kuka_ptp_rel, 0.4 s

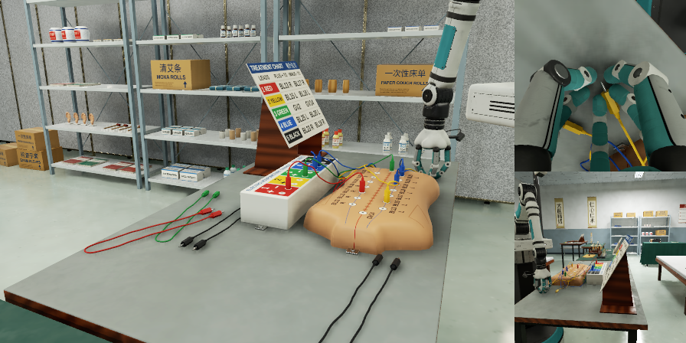R joints -1 46 119 1 14 -118, 483 11 16, 0 0 -100, -48 88 0, 22, tips 0 -20 147, 19 -6 147, 12 13 147, -11 15 146, -20 -7 147. Torso joints 767. Base. Camera -565 947 395, 91 -31 -27, -32 -95 -1

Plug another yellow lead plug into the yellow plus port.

PTP_REL {A1 0.04, A2 0.26, A3 -0.61, A4 -0.32, A5 0.56, A6 -0.60}
GRIP(6.5)
SET_thumb({thumb_x 0.0, thumb_y -2.5, thumb_z 0.0})
SET_middle({middle_x 7.4, middle_y 1.9, middle_z 1.8})
SET_ring({ring_x -7.2, ring_y 3.0, ring_z 2.2})
